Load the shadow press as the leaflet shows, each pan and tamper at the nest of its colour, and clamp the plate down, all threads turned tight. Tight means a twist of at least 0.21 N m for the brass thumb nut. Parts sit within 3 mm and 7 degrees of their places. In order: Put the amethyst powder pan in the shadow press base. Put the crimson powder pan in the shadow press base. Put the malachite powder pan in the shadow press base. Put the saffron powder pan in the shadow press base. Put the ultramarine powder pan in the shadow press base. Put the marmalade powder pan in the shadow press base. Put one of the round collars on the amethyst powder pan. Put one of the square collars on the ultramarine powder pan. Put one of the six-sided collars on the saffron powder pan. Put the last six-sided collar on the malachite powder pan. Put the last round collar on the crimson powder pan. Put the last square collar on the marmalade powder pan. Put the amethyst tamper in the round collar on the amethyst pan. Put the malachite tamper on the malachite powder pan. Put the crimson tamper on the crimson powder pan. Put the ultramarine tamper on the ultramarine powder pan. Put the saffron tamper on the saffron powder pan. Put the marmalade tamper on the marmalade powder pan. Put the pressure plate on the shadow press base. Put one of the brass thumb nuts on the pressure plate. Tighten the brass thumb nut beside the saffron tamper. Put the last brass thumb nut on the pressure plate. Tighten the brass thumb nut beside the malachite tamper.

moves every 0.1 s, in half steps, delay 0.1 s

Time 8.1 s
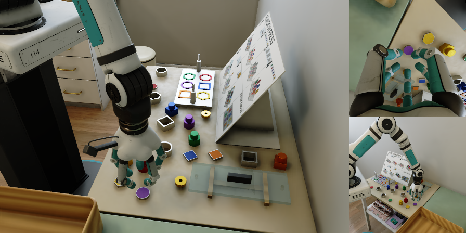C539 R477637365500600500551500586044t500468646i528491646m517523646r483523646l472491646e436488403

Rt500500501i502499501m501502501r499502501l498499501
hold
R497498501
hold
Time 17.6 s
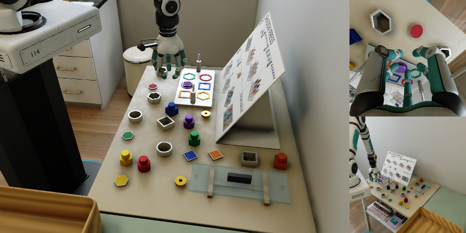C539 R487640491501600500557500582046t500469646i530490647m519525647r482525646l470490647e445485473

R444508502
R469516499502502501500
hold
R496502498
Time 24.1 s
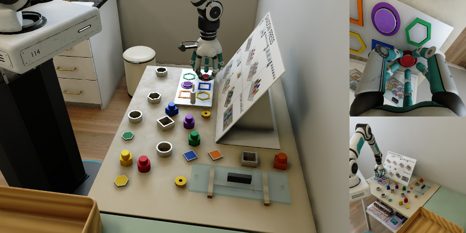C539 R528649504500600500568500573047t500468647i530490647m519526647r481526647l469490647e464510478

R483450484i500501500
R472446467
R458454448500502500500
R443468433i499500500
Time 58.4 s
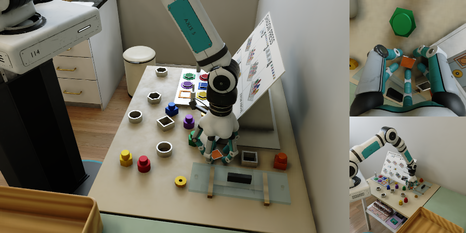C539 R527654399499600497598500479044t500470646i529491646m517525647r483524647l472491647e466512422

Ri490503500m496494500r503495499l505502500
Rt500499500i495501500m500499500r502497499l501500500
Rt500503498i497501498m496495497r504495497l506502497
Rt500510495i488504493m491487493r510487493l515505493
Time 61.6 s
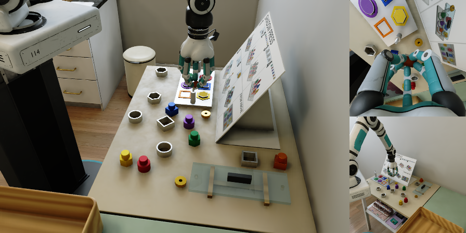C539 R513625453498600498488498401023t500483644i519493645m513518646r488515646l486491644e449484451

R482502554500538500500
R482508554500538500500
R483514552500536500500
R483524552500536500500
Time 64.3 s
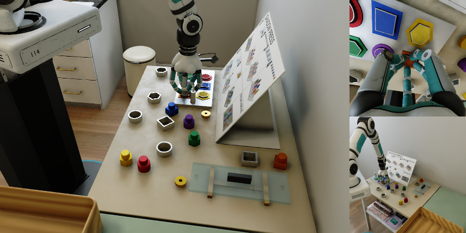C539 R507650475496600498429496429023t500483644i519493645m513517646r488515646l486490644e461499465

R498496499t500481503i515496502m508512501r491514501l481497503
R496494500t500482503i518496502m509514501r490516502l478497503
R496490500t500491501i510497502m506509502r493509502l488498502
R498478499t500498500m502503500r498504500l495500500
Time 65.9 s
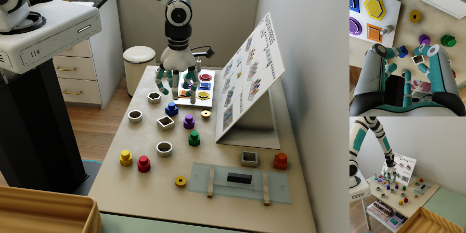C539 R499631443498600500431499428056t500464647i535489647m521529646r479529646l466489646e446481445

R473516399499498497500
R473516399
R473518402498498499500
R475520412
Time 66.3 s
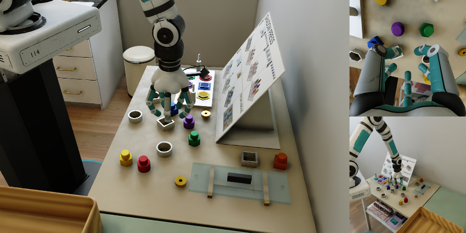C539 R494635421499600501432500427056t500464647i535489647m521529646r479529646l466489646e446483433

R478522427501498498500
R487522452
R493522476498500499500
R495512493
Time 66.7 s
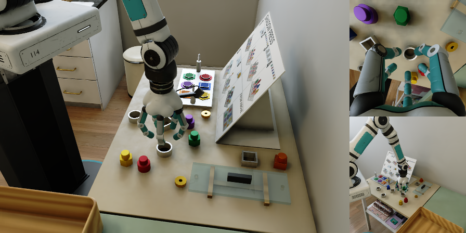C539 R490641404500600501433501426056t500464647i535489647m521529646r479529646l466489646e447487422

hold
hold
R498500499
hold
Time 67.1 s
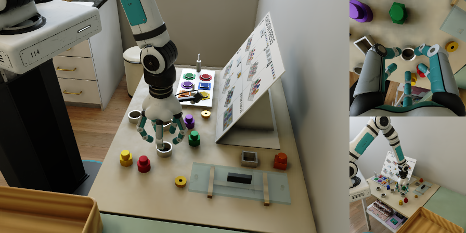C539 R489642404501600501432501426056t500464647i535489647m521529646r479529646l466489646e448488422

R498498499
hold
hold
R498514499
R498528499
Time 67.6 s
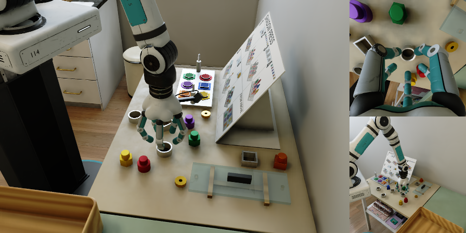C539 R489642404501600500432501426056t500464647i535489647m521529646r479529646l466489646e448488422

R498530499499500502500
R498526499
R498524499
R498520499
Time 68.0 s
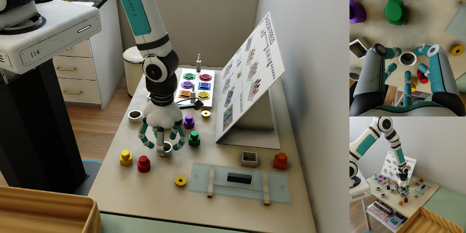C539 R489649404499600500432500426056t500464647i535489647m521529646r479529646l466489646e453493420

R498514499
R497508501
R497504501
hold
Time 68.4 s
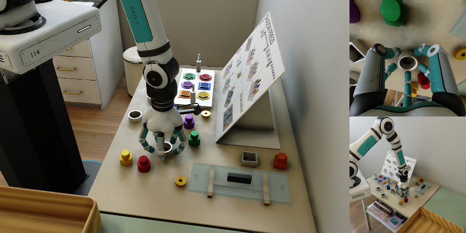C539 R490652404500600500432500426056t500464647i535489647m521529646r479529646l466489646e454495419

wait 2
Rt500504500i496501500m499498500r501498500l503501500
Rt500507500i493502500m497495500r503495500l506502500
Rt500510500i490503499m495492500r505492500l509503500
Rt500505500i494502499m494492500r506491500l510503500
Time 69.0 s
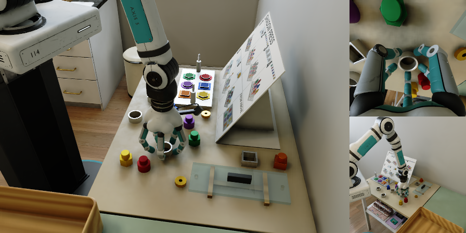C539 R489652404500600500432500426049t500469647i531490647m520527646r481527646l469490646e454495419

Rt500505500i495502500m497496500r503496500l504502500
R498498499t500503499i497501499m499498499r502498499l502501499
Rt500507497i491503496m495494496r505493496l507503496
Rt500511495i485505493m491488493r509488493l513504493
R498494499t500512494i484505492m490487492r510486492l515505493
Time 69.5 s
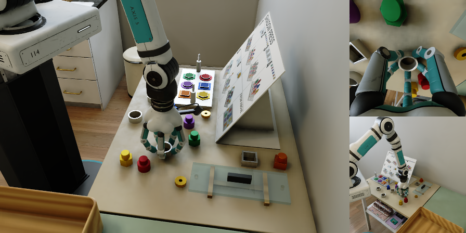C539 R490652404500600500432500426043t500472647i528491647m518524647r482525647l473491647e454495419

R497484501
R498476508t500511495m491487493l513504494
R502468517
R505466532r510488493
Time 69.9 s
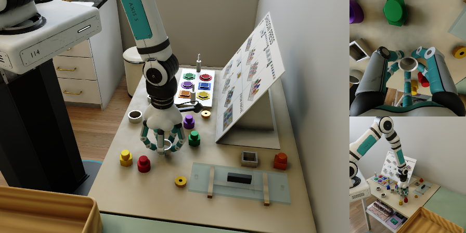C539 R490649405500600500433500426041t500473646i527491646m517523646r482524646l474491646e452492422

R509468550
R513470568
R517470582
R519470592
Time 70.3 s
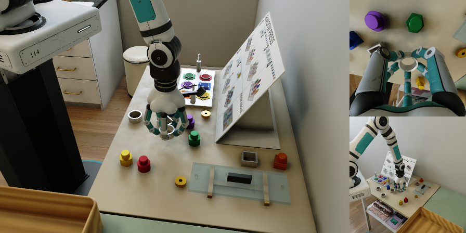C539 R493642418500600500432500426041t500473646i527491646m517523646r483524646l474491646e450487432

R520470597
R521470600
R520472602
R521472600
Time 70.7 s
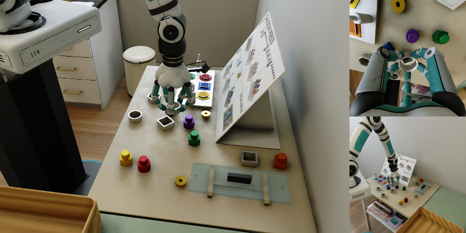C539 R497636437500600499432499426041t500473646i527491646m517523646r483524646l474491646e449484442

R521472600
R521474600
R522474603
R520480602
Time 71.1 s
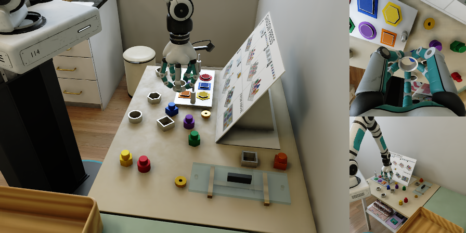C539 R502631460500600499432499426041t500473646i527491646m517523646r483524646l474491646e447482454

R521490600
R520510590
R516534577
R512552554
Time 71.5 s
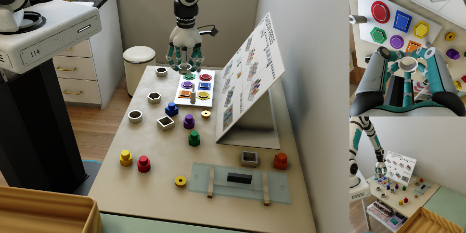C539 R507629482499600499433499426041t500473646i527491646m517523646r483524646l474491646e449485465

R504560530
R501554512
R499540502
R496522498
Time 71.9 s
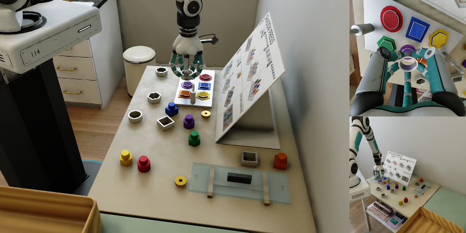C539 R509642490499600500432499426041t500473646i527491646m517523646r483524646l474491646e456495471

R496508498
hold
hold
hold
hold
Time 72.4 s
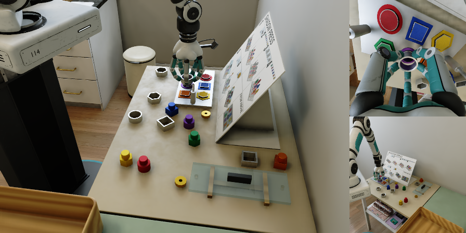C539 R509645490500600500432500426041t500473646i527491646m517523646r483524646l474491646e457497472

R500502500
R501508498
R500510500i484503493m490488494r511488493l513505494
R498508499
R496506498
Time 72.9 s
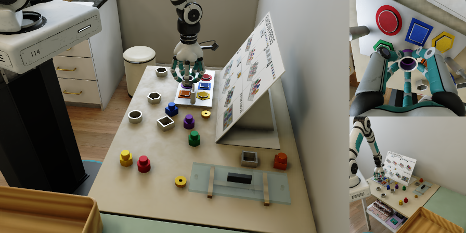C539 R510647490500600500432500426041t500473646i527491646m517523646r483524646l474491646e458499472

R496504498
R497504501
R497504501
R498502499
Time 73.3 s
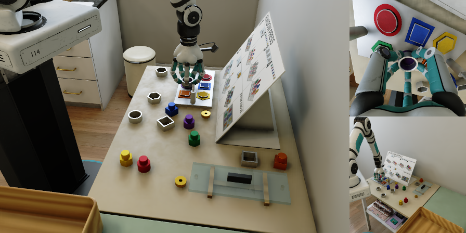C539 R510649490500600500432500426041t500473646i527491646m517523646r483524646l474492646e459499472

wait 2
R498500499t500506498i492502497m495494497r505494497l507502497
R498496499t500499500i499500500m500499500r500499500l501500500
Ri501500500m500501500r500501500l499500500
R496496498m500501500r500501500l499500500
R496494498t500500499i500500499m500501500r500501500
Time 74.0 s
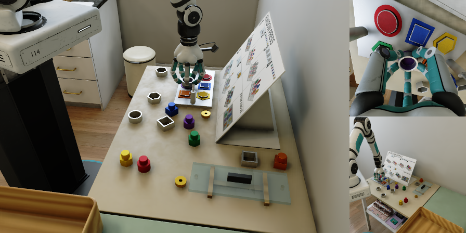C539 R510649490500600500432500426044t500471647i529491647m518525647r482525647l472491646e459499472

R498490499t500499500i501499500m500501500l499500500
R498478499t500495500i504498500m503504500r497504500l495498500
R496462498500498500500t500490500i509497500m505507500r495507500l491497500
R491448486500490500500t500490500r495507500l491497500
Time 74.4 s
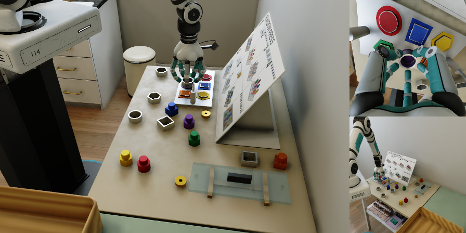C539 R510644490500600500433500426053t500466647i532489647m520528647r480529647l468490646e457496471

R488438471500480500500r497504500
R481444451500472500500
R475458437500468500500
R473472428500466500500
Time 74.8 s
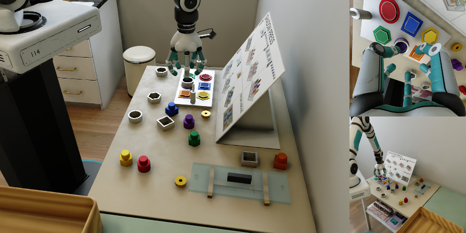C539 R506633480500600500449500414064t500460647i538488647m523532647r477533647l462488646e450486464

R474480427500466500500
R473486428498466499500
R473490431498466499500
R475494432500464500500
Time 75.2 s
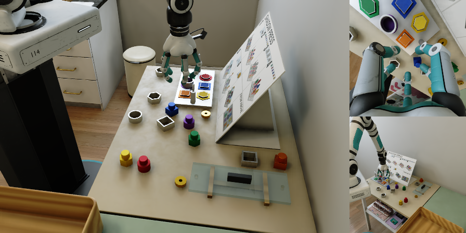C539 R501629464501600500474500404064t500460647i538488647m524532647r477533647l462488646e445481456

R473496431499464502500
R472498430497466501500
R473502428498466499500
R474510427500464500500
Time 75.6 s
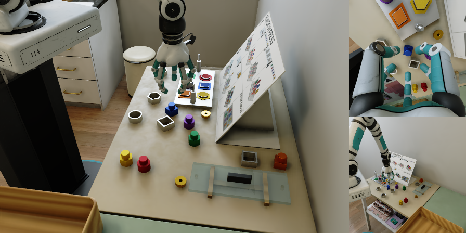C539 R495630449500600500501500400064t500460647i538488647m524532647r477533647l462488646e443479448

R471518428500466500500
R475534437500470500500
R481546451498474499500
R489544474498482499500
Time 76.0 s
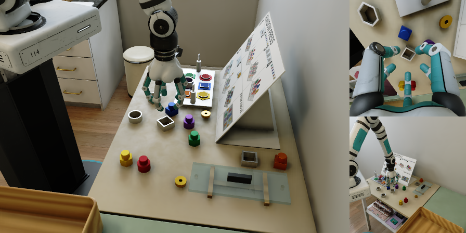C539 R491636436500600501522501402064t500460647i538488647m524532647r477533647l462488646e445480442

R494532490500490500500
R496516498
R496502498
R496498498498500499500
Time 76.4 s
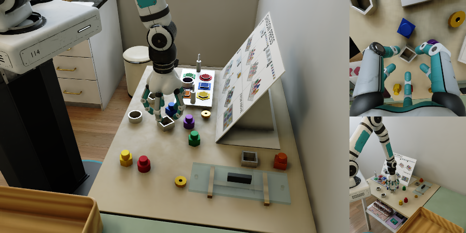C539 R490642434500600500529500404064t500460647i538488647m524532647r477533647l462488646e450485439

hold
hold
R498512499
R498528499
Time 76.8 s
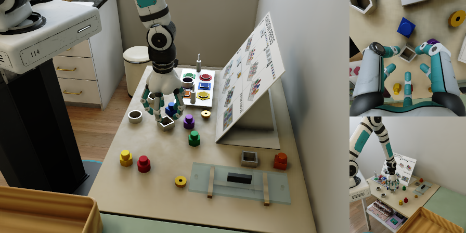C539 R490643433500600500529500404064t500460647i538488647m524532647r477533647l462488646e451486439

R498532499502500501500
R496526498
R496522498
R496520500
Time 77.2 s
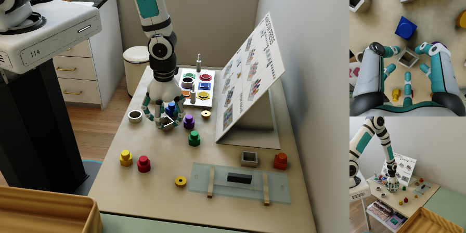C539 R490650433500600501529501404064t500460647i538488647m524532647r477533647l462488646e456491438

R497514501
R498510499
hold
hold
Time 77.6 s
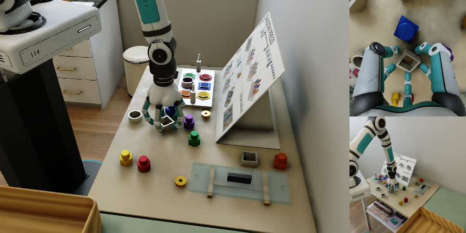C539 R490652433500600500529501404064t500460647i538488647m524532647r477533647l462488646e457493438

hold
Rt500502500i498501500m499498500r501498500l501500500
Rt500505500i495502500m496495500r503495500l505501500
Rt500509500i492503500m494492500r505492500l508502500
Rt500510500i490503500m493491500r507491500l510503500
Rt500511500i489503500m493491500r507491500l511504500
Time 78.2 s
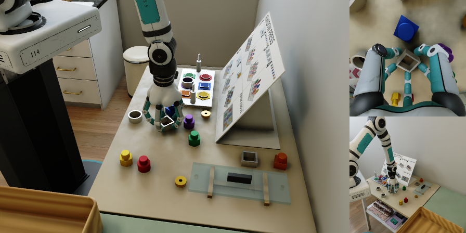C539 R490652433500600500529500404048t500468647i531490647m519526647r481526647l468489647e457493438

Rt500505500i495501500m496495500r504495500l505502500
Rt500501500i498501499m499498499r502498499l501500500
Rt500504498i492503496m496493496r505493496l507501497
Rt500509495i486505493m492489493r509488493l513503494
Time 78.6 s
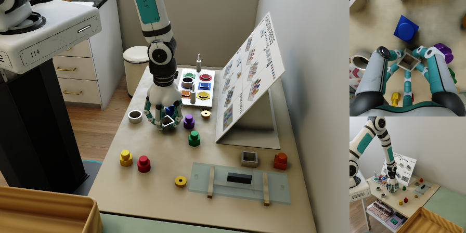C539 R490652433500600500529500404042t500470647i529491647m517523648r483524648l471491647e457493438

Rt500511494i483505492m490487492r511487492l515504492
Rt500511495m491487493r511489493l514503494
R497488501r512492494l512499495
R499478502i484505493m493487494r511494495l511497496
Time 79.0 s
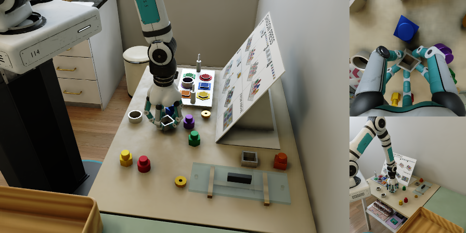C539 R490652433500600501529501404038t500472646i529491647m515522646r483519646l474494645e457493438

R501466503500502500500r512494495
R502454505500506500500
R508444515500512500500r513495495l512496496
R514440528500516500500
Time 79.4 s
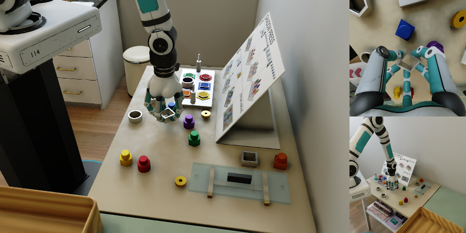C539 R491644435500600500525500403038t500471646i529490647m515522646r483519646l474494645e453488439

R527440546500520500500
R541444563500526500500r513496495l511495496
R550452577500530500500
R552462585500532500500
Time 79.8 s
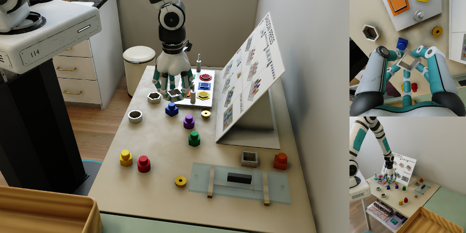C539 R498631446500600500508500400038t500471646i529490647m515522646r483519646l474493645e446481446

R553470588500534500500t500511495m493487493r513497495l511494496
R555476588502536501500
R555482588503534499500i483506492r514498496l511493496
R555486588501532498500
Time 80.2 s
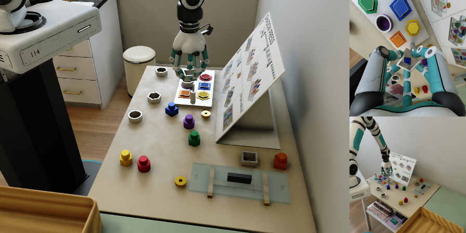C539 R512625469500600500478500402038t500471646i529490647m516522646r484519645l474493645e448484458

R554500586500530500500
R549516578501528498500
R535540557501522498500
R521558536503516499500
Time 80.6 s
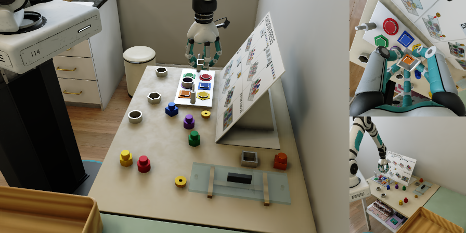C539 R523627485500600499460499408038t500471646i529490647m516522646r484519646l475493645e453490465

R508566515
R501562503501502498500
R498548499
R496532498
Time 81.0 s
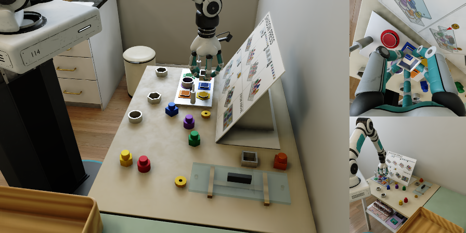C539 R525643488499600500455500411038t500471646i529490647m516522646r484519646l475493645e462502469

R498514499t500512495m493486493r513499496l510493497
hold
hold
hold
hold
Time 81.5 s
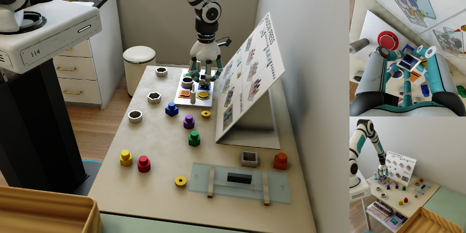C539 R525645488500600500455500411038t500471646i529490647m516521646r484520646l474493645e463503469

hold
R496506498500504500500
R495514497500508500500
R496512498
R498506499i482507491m494486493r512499496l509494497
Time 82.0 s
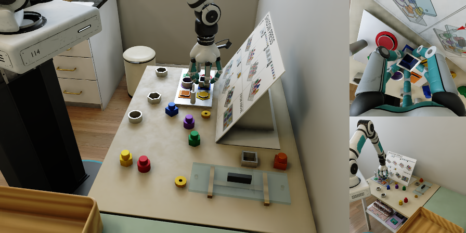C539 R525647488500600500452500412038t500471646i529490647m516521646r484520646l474493645e463505469

R496504498
R496506498
R498506499
R498504499
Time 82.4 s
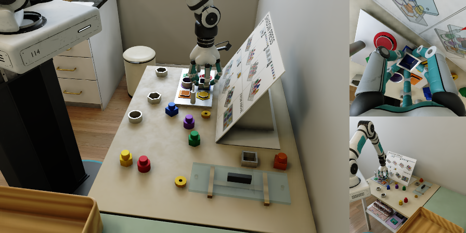C539 R525649488500600500452500412038t500472646i529490646m516522646r484520646l474493645e464506469

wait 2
R498500499t500506498i491503497m497493498r505499499l504498499
R496498498t500499500i499500500m500499500r500499500l501500500
Ri501500500m501500500r500501500l499500500
R496498500m501500500r500501500l499499500
R497496501t500500499m501501500
R498490499t500499500i500500499r500502500l499499500
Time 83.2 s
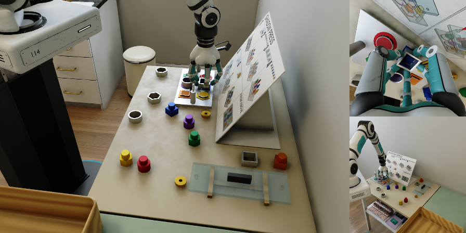C539 R525649488500600500452500412041t500470646i531490647m517523647r483521646l472493646e464505470

R498478499t500495500i504499500m503504500r497505500l495497500
R493466496t500493500i506498499m505507499r495509499l493496500
R475464491500506500500t500495500i506498500m504506500r496508500l494497501
R455468483500512500500i502499500l496498501
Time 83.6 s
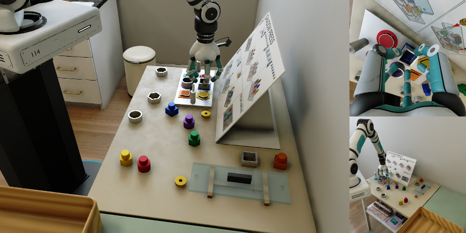C539 R522643487500600500450500413055t500464646i536488646m521528646r479527646l467490646e461500468

R431476472500518500500i499500501
R413484464500522500500
R406488463500526500500
R405492465500528500500
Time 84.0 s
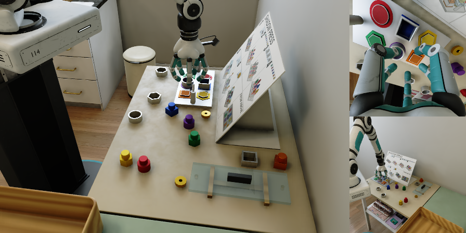C539 R505639480500600500437501423057t500463646i535488647m522530647r478530646l466489647e453490465

R406494463499528502500
R408498464499526502500
R418502467500522500500
R433506473500516500500
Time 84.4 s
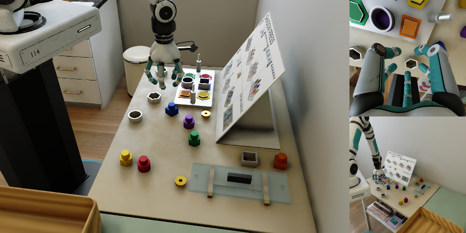C539 R485639472501600500423501437057t500463646i535488647m522530647r478530646l466489647e446483462

R455512483499510502500
R473516490499506502500
R487510495
hold
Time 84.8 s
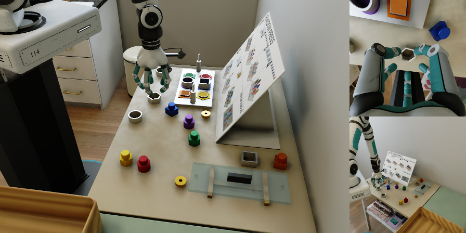C539 R479642470500600500419500441057t500463646i535488647m522530647r478530646l466489647e447483462

hold
R498514499
R496532500500498500500
R496536500
